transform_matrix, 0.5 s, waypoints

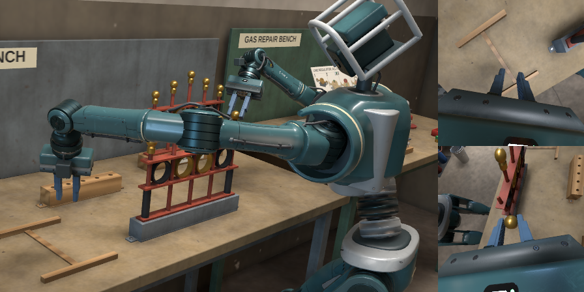R 417 -108 276, -11 67 -73, 99 15 0, 27. L 548 483 152, 13 -23 -97, -87 -50 0, 26. Base. Camera -304 1497 700, 41 -86 -29, -88 -46 12
right matrix: -0.111 0.988 -0.106 0.417 0.724 0.154 0.672 -0.108 0.680 -0.002 -0.733 0.276; gripper: 0.027
left matrix: 0.486 -0.865 0.126 0.548 -0.835 -0.502 -0.226 0.483 0.259 0.004 -0.966 0.152; gripper: 0.026
base: 0.000 0.000 0.000

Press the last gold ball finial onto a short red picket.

right matrix: -0.187 0.966 -0.178 0.401 0.702 0.258 0.664 -0.077 0.687 -0.001 -0.727 0.291; gripper: 0.000
left matrix: 0.486 -0.865 0.126 0.548 -0.835 -0.502 -0.225 0.482 0.258 0.004 -0.966 0.152
